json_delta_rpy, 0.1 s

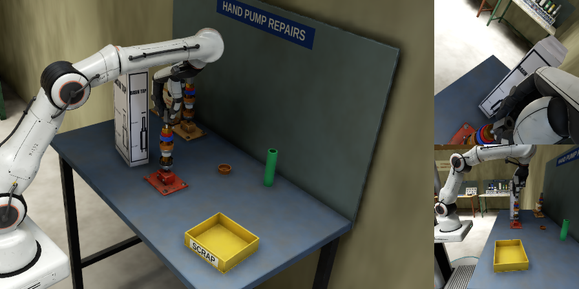R 622 4 275, -1 0 -100, -6 100 0, 14, tips 21 49 176, 33 82 177, 8 86 178, -14 61 80, -31 59 73. Camera -286 -1073 981, 63 59 -50, 71 -70 7

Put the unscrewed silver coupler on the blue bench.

{"arm": {"position": {"x": -2.2, "y": -6.5, "z": 1.4}, "rotation": {"roll": -0.1, "pitch": -0.1, "yaw": -3.8}, "grip": 0.00}}
